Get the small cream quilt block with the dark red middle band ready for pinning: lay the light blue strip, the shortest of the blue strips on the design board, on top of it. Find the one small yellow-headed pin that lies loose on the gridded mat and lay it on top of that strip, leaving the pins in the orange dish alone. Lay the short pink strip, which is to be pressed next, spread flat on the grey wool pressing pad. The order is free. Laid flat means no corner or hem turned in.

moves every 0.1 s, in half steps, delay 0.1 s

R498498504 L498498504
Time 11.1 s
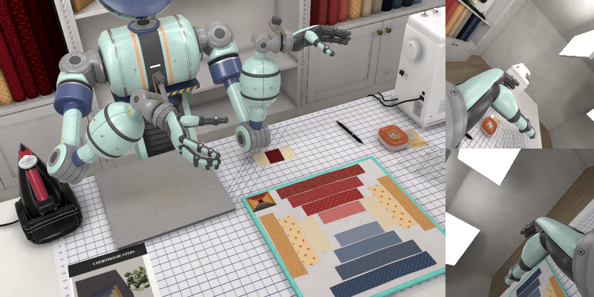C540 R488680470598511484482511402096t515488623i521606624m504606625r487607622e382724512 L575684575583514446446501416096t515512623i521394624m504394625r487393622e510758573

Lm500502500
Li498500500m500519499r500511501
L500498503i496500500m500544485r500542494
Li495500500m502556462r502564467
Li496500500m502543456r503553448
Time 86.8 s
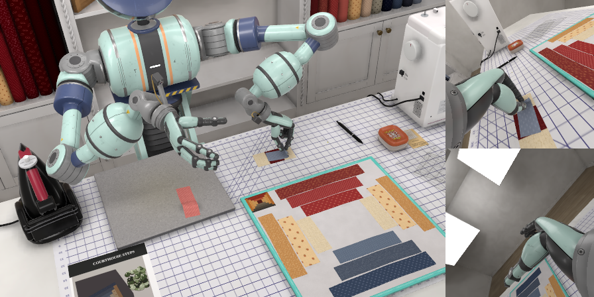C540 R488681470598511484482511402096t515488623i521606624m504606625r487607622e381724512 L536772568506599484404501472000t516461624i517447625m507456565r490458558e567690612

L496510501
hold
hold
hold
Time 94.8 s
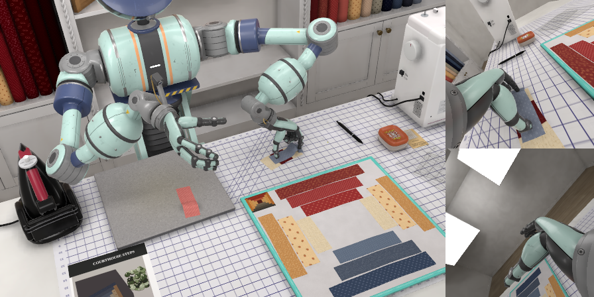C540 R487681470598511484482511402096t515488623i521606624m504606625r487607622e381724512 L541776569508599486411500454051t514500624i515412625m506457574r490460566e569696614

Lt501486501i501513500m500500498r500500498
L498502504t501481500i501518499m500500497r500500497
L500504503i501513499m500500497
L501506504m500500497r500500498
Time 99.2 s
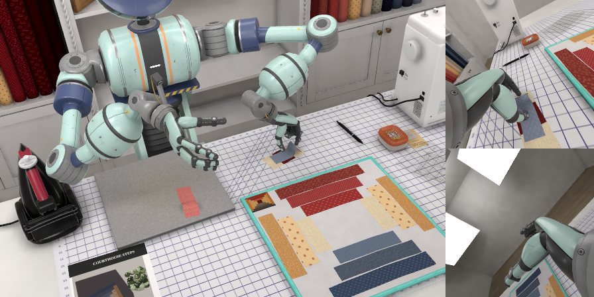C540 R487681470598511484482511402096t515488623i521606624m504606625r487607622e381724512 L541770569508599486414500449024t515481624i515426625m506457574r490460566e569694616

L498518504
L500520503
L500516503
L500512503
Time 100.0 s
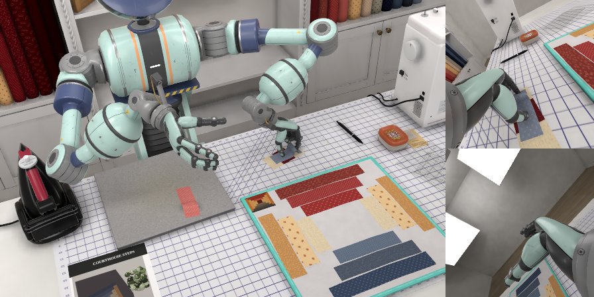C540 R487681470598511484482511402096t515488623i521606624m504606625r487607622e381724512 L541776569508599486414500449025t515481624i515425625m506457574r490460566e569697614

Lt500500501
Li500501501
Lt500501501
Lt500504500i500499500
L497504502t500505500i500497500
L497504502500500503500t500505500
Lt500505500i500497500
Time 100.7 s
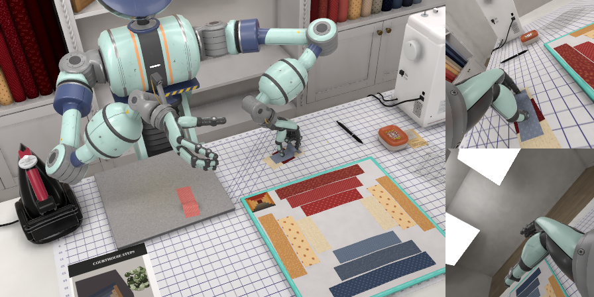C540 R487681470598511484482511402096t515488623i521606624m504606625r487607622e381724512 L541776569508599486414500449025t515481625i515425626m506457574r490460566e569697614

Lt500504500
Lt500500499
Lt500498500
Lt500501500i499495500
L496504501i499494500
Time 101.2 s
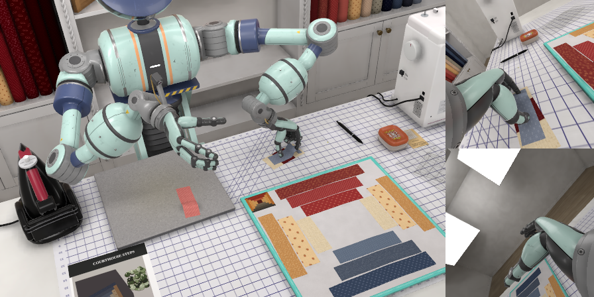C540 R487681470598511484482511402096t515488623i521606624m504606625r487607622e381724512 L541776569507599486414499449030t515485624i515423625m506457574r490460566e569697614

L492504499500500500500t500501500
L492504499t500504500i500491500
L493504500t500503500i500495500
L493504500t500508500i500492500
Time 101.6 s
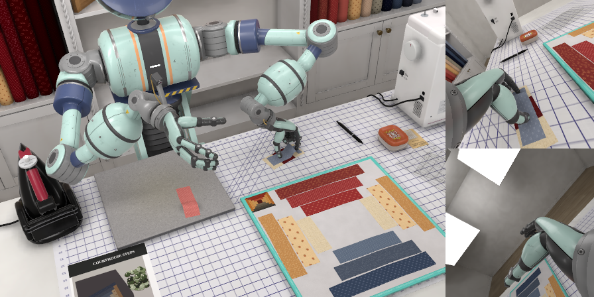C540 R487681470598511484482511402096t515488623i521606624m504606625r487607622e381724512 L540776568508599486414500449032t515485624i515418625m506457574r490460566e568697612

L493504500t500506500i500496500
L492504499t500509500i500493500
L494504499t500510500i500491500
L496504501t500511500
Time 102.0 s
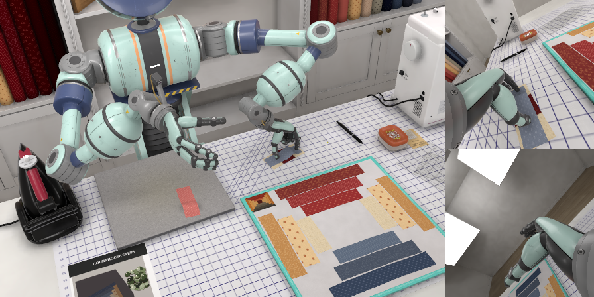C540 R487681470598511484482511402096t515488623i521606624m504606625r487607622e381724512 L538776567508599486414499449043t515492624i515412625m506457574r490460566e568697611

hold
Lt500501500i500498500
Lt500490500i500508500m500500499r500500498
Lt500486500i500511500m500500498r500500497
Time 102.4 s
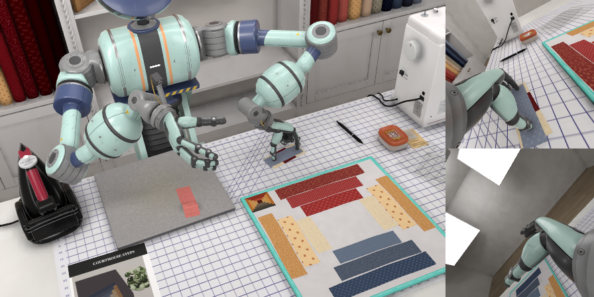C540 R487681470598511484482511402096t515488623i521606624m504606625r487607622e381724512 L538776567508599486414500449053t516500624i515407625m506457574r490460566e567697610

L500500503t500492501i500507501r500500498
L500496503t499500500i500501500m500499500r500500501
L500488503t499511500i500491500m500500502
L500478503t500512499i500489499
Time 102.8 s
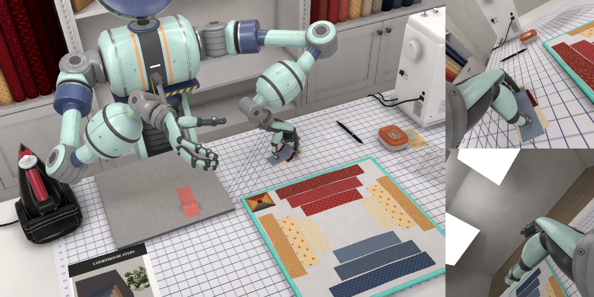C540 R487681470598511484482511402096t515488623i521606624m504606625r487607622e381724512 L538775567508599486414499449042t515492625i515413626m506457573r490460565e568697610

L505462506t500509500i500492500m500500501
L514450509e500478517
L524444512e504474529
L529446516502500499500
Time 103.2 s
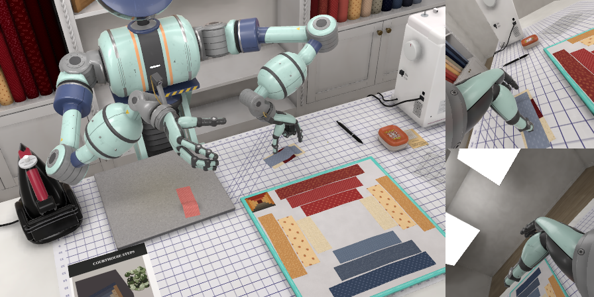C540 R487681470598511484482511402096t515488623i521606624m504606625r487607622e381724512 L539769568507599486414499449058t515503625i515403625m506457574r490460566e568694614

L521464512
hold
hold
hold
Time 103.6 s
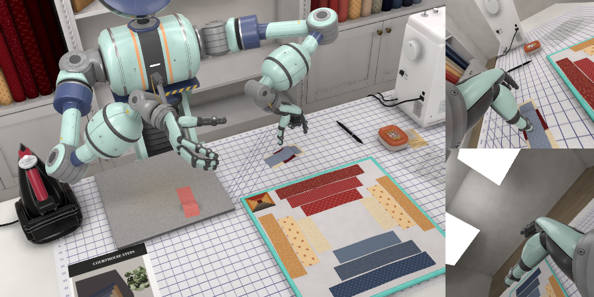C540 R487681470598511484482511402096t515488623i521606624m504606625r487607622e381724512 L544762570507599486414499449058t515503625i515403626m506456574r490460566e570691621

hold
hold
Lt500501500i500499500
Lt500503500i500497500
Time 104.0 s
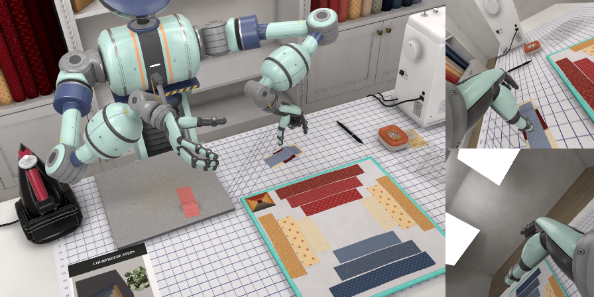C540 R487681470598511484482511402096t515488623i521606624m504606625r487607622e381724512 L544762570508599486414500449058t515503625i515403626m506456574r490460566e570691621

L498498501t500506499i500494499
Lt500507498i500493498
Lt500506498
Lt500504499
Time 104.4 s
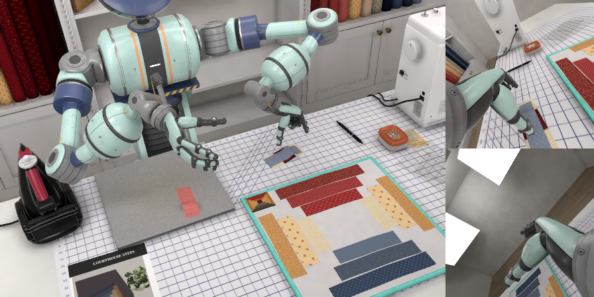C540 R487681470598511484482511402096t515488623i521606624m504606625r487607622e381724512 L543762569508599486414500449066t515508624i515398625m506456574r490460566e569691621

hold
Li500499500
hold
Lt500493502i500508502
L505500506t500490502i500512502
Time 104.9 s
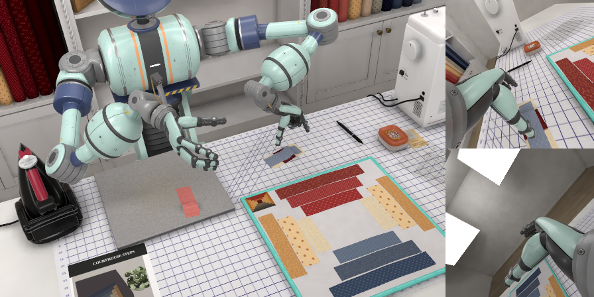C540 R487681470598511484482511402096t515488623i521606624m504606625r487607622e381724512 L543762569508599486414500449072t515512623i515394624m506456574r490460566e569691621

L511502512501498502500t500487501i500511501
L516502515504498502500t500489499i500508500
L519502516504498502500t500491494i500508494
L521502514504496502500t500491489i500510489
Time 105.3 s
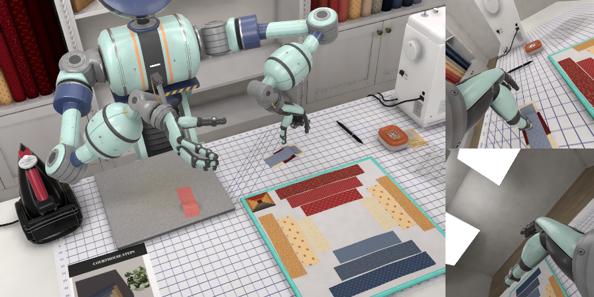C540 R487681470598511484482511402096t515488623i521606624m504606625r487607622e381724512 L545762571507599488414500448052t515499625i515407625m506456574r490460566e570692624

L522502516504496502500t500490486i500510485
L524502515503496500500t501490487i501509487
L522504516503496500500t501490492i501509493
L521504514506498501500t502490496i502510497
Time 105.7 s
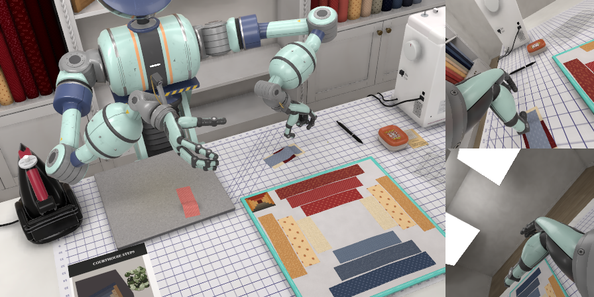C540 R487681470598511484482511402096t515488623i521606624m504606625r487607622e381724512 L551763574506599491416500446031t516485609i516422609m506456574r490460566e571694629

L522506516506498501500t501489498i501510499
L521506514504496502500t501490499i501510500
L520506517504496502500i501505500
L521506514503496500500t501496500i501505500
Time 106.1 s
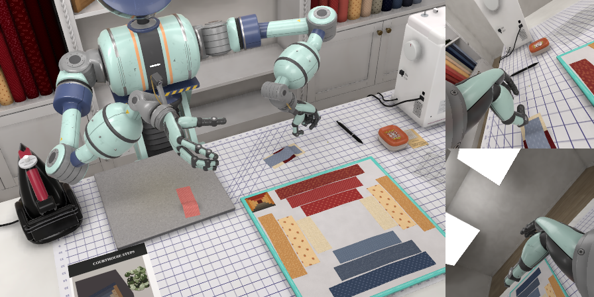C540 R487681470598511484482511402096t515488623i521606624m504606625r487607622e381724512 L555765576505600494417501444013t517473606i517434608m506456574r490460566e571695634

L522508516503498500500t500496500
L521508514503498500500t499505500i500503499
L519508516506498501500t500501499i501506498m500500498r500500498
L518510514504496502500t500501500i500501500m500500501r500500501
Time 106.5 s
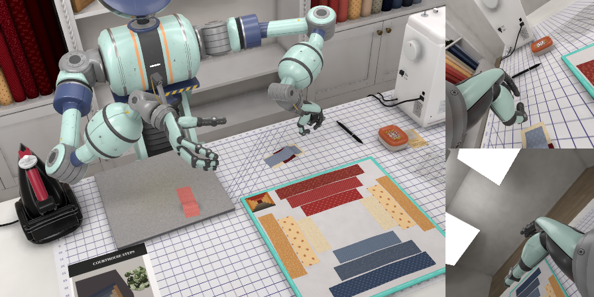C540 R487681470598511484482511402096t515488623i521606624m504606625r487607622e381724512 L560766579504600497418502443009t517471606i518438607m506457574r490460566e571697638

L518512514503496500500t501497500m500500501r500500501
L518512514503498500500t500499500i499499501m500500501
L518514514503498500500t500497499i500503499m500500499r500500499
L517516512503498500500t500499500i500499500m500499500r499500500
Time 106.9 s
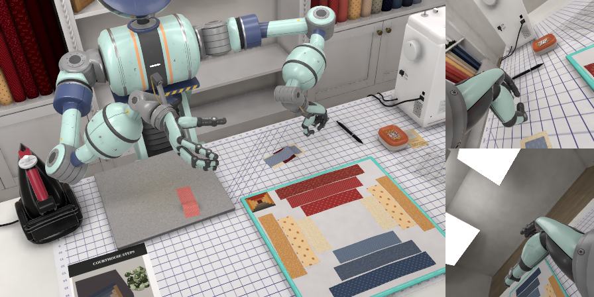C540 R487681470598511484482511402096t515488623i521606624m504606625r487607622e381724512 L564769581503600500419503441007t518470606i518439608m506457574r490460566e571698640

L514518512503498500500t500499500i500501500m500499500r500500499
L513516510t500499501i500498501m500500501r500500501
L509514508
L505510506
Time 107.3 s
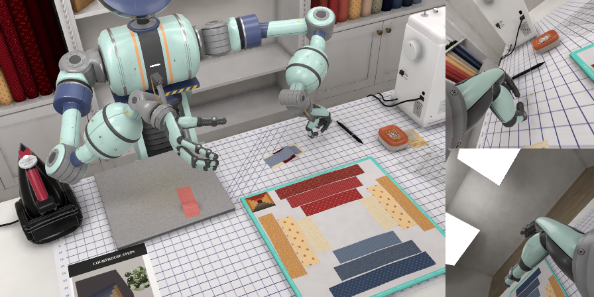C540 R487681470598511484482511402096t515488623i521606624m504606625r487607622e381724512 L567773583503600502420503440006t517468606i518439608m506456574r490460566e571700642

L502508506
L501504504
hold
hold
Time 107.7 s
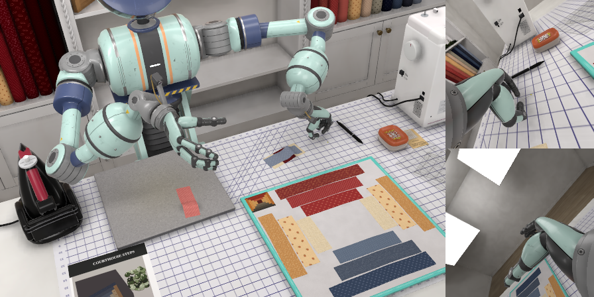C540 R487681470598511484482511402096t515488623i521606624m504606625r487607622e381724512 L567775583503600501420503440005t517468607i518438608m506456575r490460566e571700642

L513508498500502500500
L525516494500504500500
L525522494501506502500
L516520498
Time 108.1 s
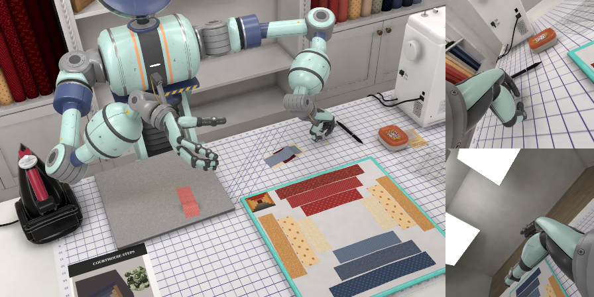C540 R487681470598511484482511402096t515488623i521606624m504606625r487607622e381724512 L571777582503600502419503441005t517468607i518438608m506456575r490460566e571700642

L506512501
hold
hold
hold
L501500504
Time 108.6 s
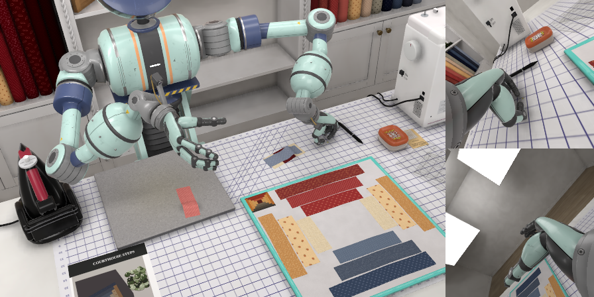C540 R487681470598511484482511402096t515488623i521606624m504606625r487607622e381724512 L572779582502600502418503442005t517468607i518438608m506456575r490460566e571701641

L501504504
L500508503
L498510504
L498510504
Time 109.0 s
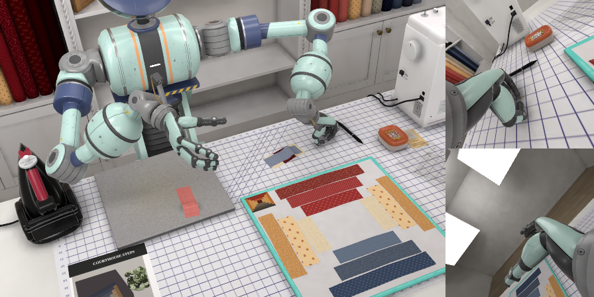C540 R487681470598511484482511402096t515488623i521606624m504606625r487607622e381724512 L572781582502600502418503442005t517467606i518438608m506456575r490460566e571701641

L500498503
L501496504t500501501
Li499500500
R498498504
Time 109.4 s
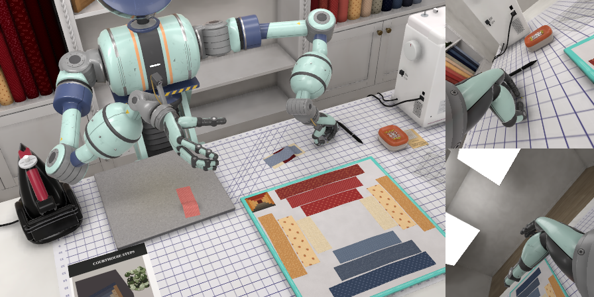C540 R487681470598511484482511402096t515488623i521606624m504606625r487607622e381724512 L572781582502600502418503442005t517467606i518438608m506456575r490460566e571701641

hold
hold
hold
L500500503499500498500
hold
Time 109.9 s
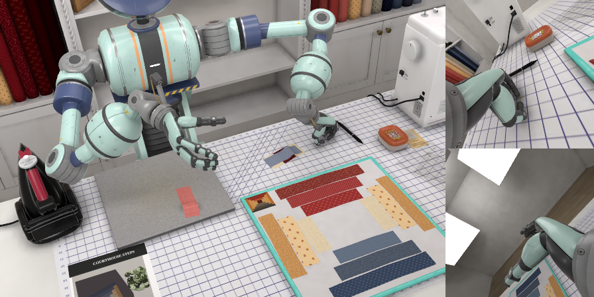C540 R487681470598511484482511402096t515488623i521606624m504606625r487607622e381724512 L572781582502600502418503442005t517468607i518438608m506457575r490460566e571701641

L498502504
Lt500497500i500503500
Lt500495500i501505500
hold
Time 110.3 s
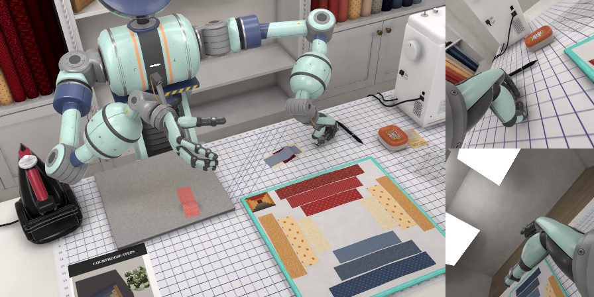C540 R487681470598511484482511402096t515488623i521606624m504606625r487607622e381724512 L572781582503600501418503442004t518467606i518439608m506457575r490460566e571701641

Li500505500
L500500503i500504500
Li500504500
Lt500499500i500504500
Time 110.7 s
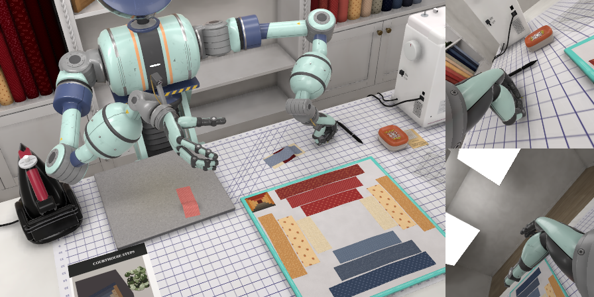C540 R487681470598511484482511402096t515488623i521606624m504606625r487607622e381724512 L572781582503600501418503442000t517462606i519445607m506457574r490460566e571701641

Lt500497500
hold
Lt500496500
Lt500501500
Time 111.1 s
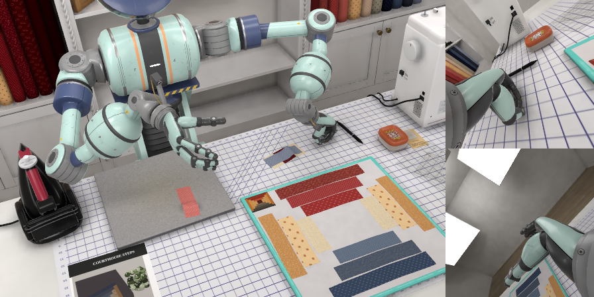C540 R487681470598511484482511402096t515488623i521606624m504606625r487607622e381724512 L572781582503600501418503442000t517460606i519448607m506457574r490460566e571701641

Lt501498499i501503499m500500498r500500498
Lt501497498i501504498m500500497r500500497
Lm500500497
Lm500500497r500500497
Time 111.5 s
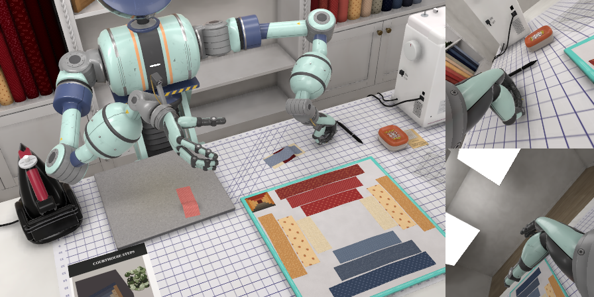C540 R487681470598511484482511402096t515488623i521606624m504606625r487607622e381724512 L572781582503600501418503442000t518460606i520448607m506457573r490460565e571701641

Lm500500497r500500497
Lm500500497
Lm500500497r500500497
Lm500500497
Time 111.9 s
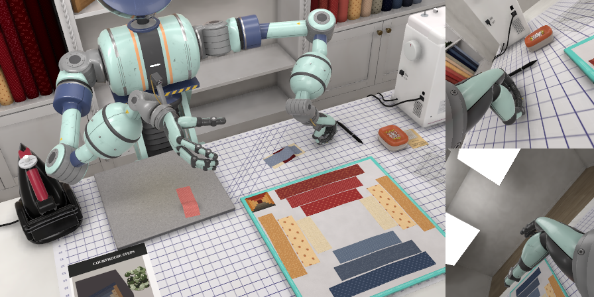C540 R487681470598511484482511402096t515488623i521606624m504606625r487607622e381724512 L572781582503600501418503442000t518460606i520449607m506457569r490460561e571701641

Lm500500497r500499497
hold
Lm500499498
Lr500499499
L501496504502500499500
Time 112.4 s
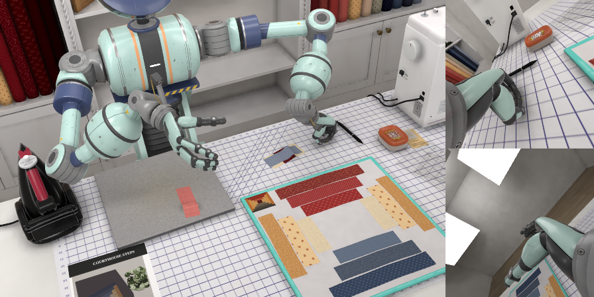C540 R487681470598511484482511402096t515488623i521606624m504606625r487607622e381724512 L572781582503600501418503442000t518460606i520449607m506456565r490459558e571701641

L501488504503500500500
L500480503r500499500
L500476503
L500468503
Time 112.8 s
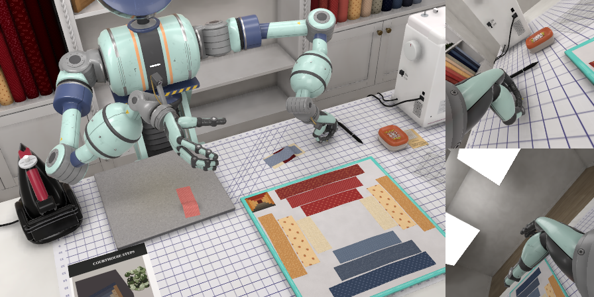C540 R487681470598511484482511402096t515488623i521606624m504606625r487607622e381724512 L572778582503600503418504442000t518460606i520449607m506456564r490458557e571701641

L500458503
L500460503
hold
hold
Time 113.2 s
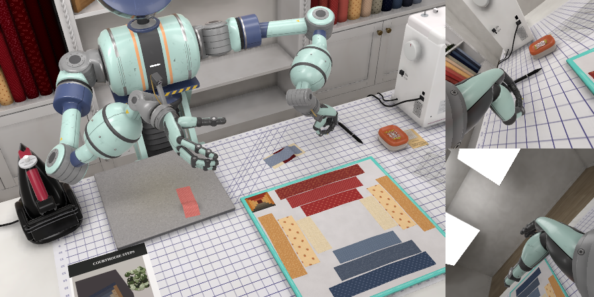C540 R487681470598511484482511402096t515488623i521606624m504606625r487607622e381724512 L572771582503600502418504442000t518460606i520449607m506456564r490457557e571700643

hold
L500498503
L489496498500496500500
L469490488500488500500
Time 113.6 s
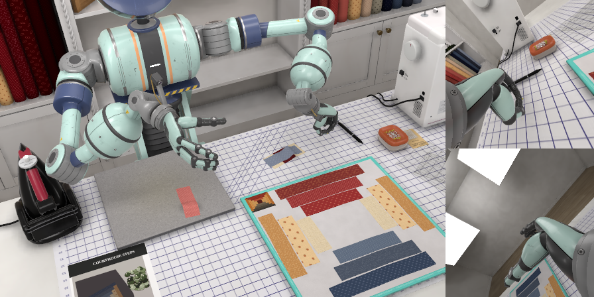C540 R487681470598511484482511402096t515488623i521606624m504606625r487607622e381724512 L572771582503600503419504442000t518460606i520449607m506456564r490457557e571700644

L445488476500478500500
L429488466500472500500
L418492461500468500500e492476376
L416494461500466500500
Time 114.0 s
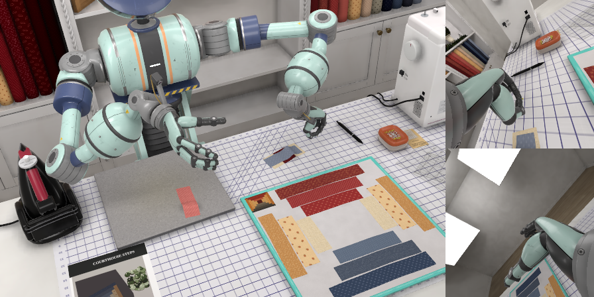C540 R487681470598511484482511402096t515488623i521606624m504606625r487607622e381724512 L560769576503600503429504430000t518460606i520449607m506456564r490457557e571698632

L417498463501464502500
L417506463501464502500
L421516465500468503500
L433526471498474501500
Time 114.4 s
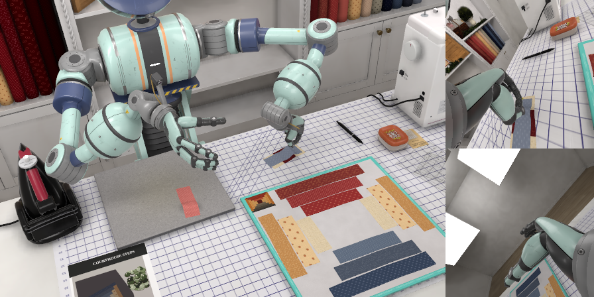C540 R487681470598511484482511402096t515488623i521606624m504606625r487607622e380724512 L543769567502600504449505414000t518460606i520449607m506456564r490457557e568695612

R500498503 L450530477498480501500e473512428
L468528487500486500500e478510444
L481520494e484512462
hold
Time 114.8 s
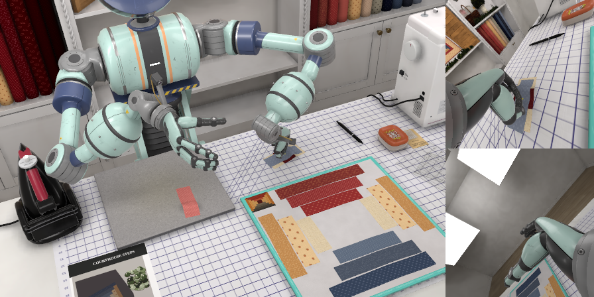C540 R487681470598511484482511402096t515488623i521606624m504606625r487607622e380724513 L534775563502600504461505408000t518460606i520449607m506456564r490457557e564697599

L498502501498500501500
hold
hold
L498502504
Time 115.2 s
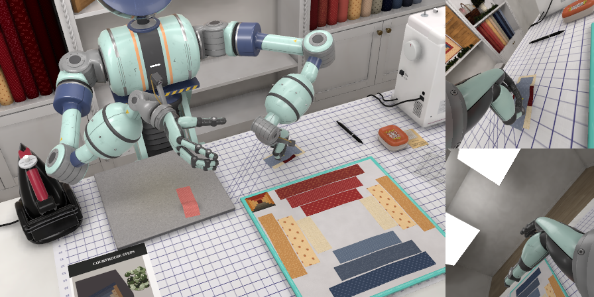C540 R487681470598511484482511402096t515488623i521606624m504606625r487607622e381724512 L533776562501600504461504408000t518460606i520449607m506456564r490457557e563698599

L496504501
L493508500
L492508499
L492508499
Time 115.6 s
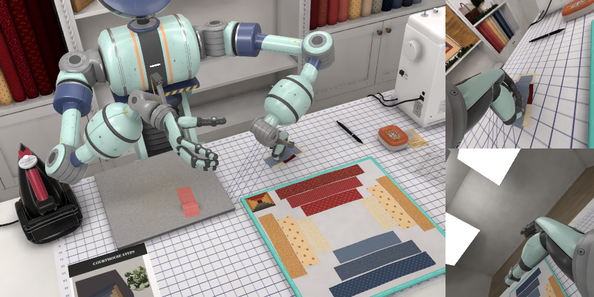C540 R487681470598511484482511402096t515488623i521606624m504606625r487607622e381724512 L532778562501600504461504408000t518460606i520449607m506456564r490457557e563699598

L494508499
L497510502
L498510504
L498510504
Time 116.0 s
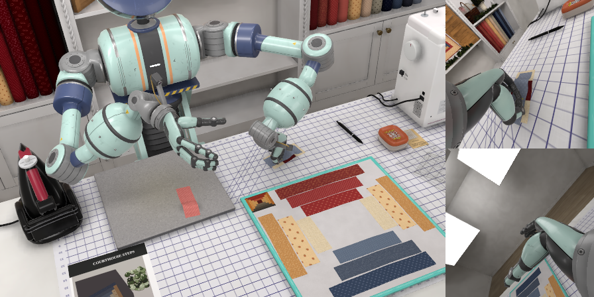C540 R487681470598511484482511402096t515488623i521606624m504606625r487607622e381724512 L532780562501600504461504408000t518460606i520449607m506456564r490457557e562700596

L500510503
R498498504 L500498503
hold
hold
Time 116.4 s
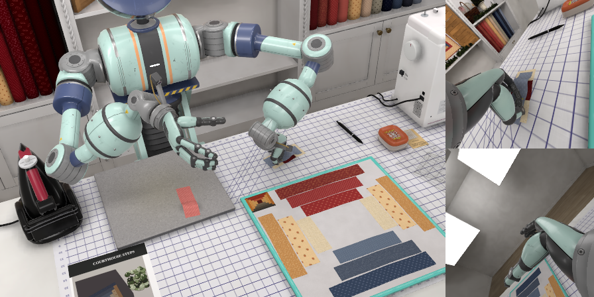C540 R487681470598511484482511402096t515488623i521606624m504606625r487607622e381724512 L532780562502600504461504408000t518460606i520449607m506456564r490457557e562700596

hold
hold
R498498504
hold
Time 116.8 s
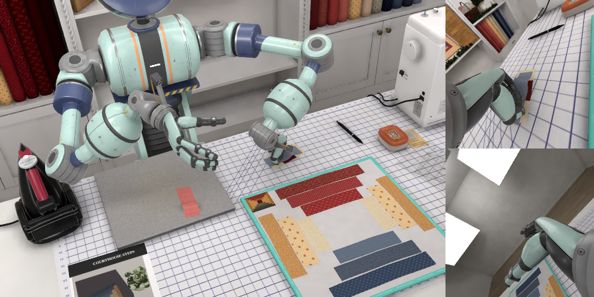C540 R487681470598511484482511402096t515488623i521606624m504606625r487607622e380724512 L532780562501600504461504408000t518460606i520449607m506456564r490457557e562700596

hold
L498496501
Li500502499
Lt500501500i499498500m500501503r500501503
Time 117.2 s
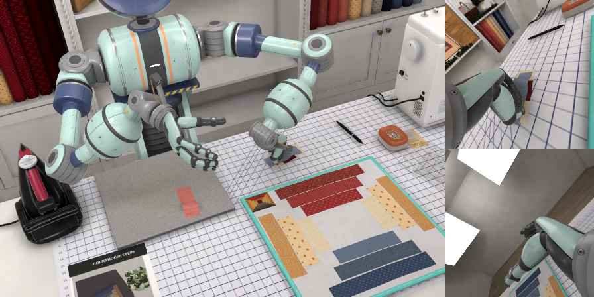C540 R487681470598511484482511402096t515488623i521606624m504606625r487607622e380724512 L532780562501600504461504408000t518460606i520449607m506456564r490457557e562700596

L498498504t500506501i499493501m500502505r500502507
Lt500507501i499491501m500500506r500502507
Lm500500504r500501505
Lr500500503
